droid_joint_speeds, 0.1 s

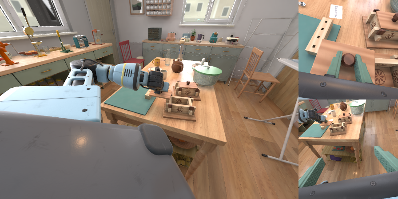R joints 75 65 -1 139 -69 65 0, 378 -185 355, 38 84 -40, 92 -40 3, 110. L joints 112 98 -87 124 -142 75 87, 450 598 135, 48 58 -67, 78 -63 1, 27. Torso joints 325. Base. Head 69 37. Camera 171 82 490, 28 75 -60, 94 -35 0

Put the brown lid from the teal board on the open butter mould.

[0.00, 0.00, 0.00, 0.00, 0.00, 0.00, 0.00, 0.00, 0.00, -0.90, 0.17, -0.36, 0.01, 0.74, 0.37, 1.00, 0.000, 0.000, 0.000, 0.00, 0.00, 0.00]
